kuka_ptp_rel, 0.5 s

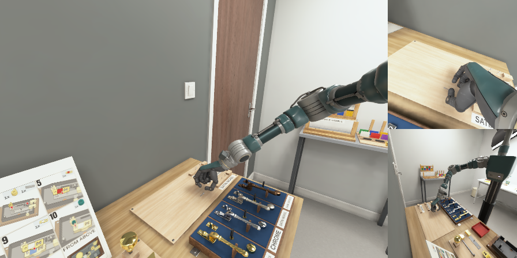R joints 50 59 -90 84 36 -15 78, 561 -255 21, 7 40 -91, 99 -15 0, 6, tips 17 32 106, 18 62 108, 7 44 74, -10 40 66, -21 39 59. Torso joints 876. Base. Camera 302 313 484, 45 -84 -30, -88 -48 1

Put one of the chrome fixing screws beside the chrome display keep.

PTP_REL {A1 -3.11, A2 -1.74, A3 2.30, A4 -2.62, A5 -2.33, A6 0.79, A7 1.14}
GRIP(6.4)
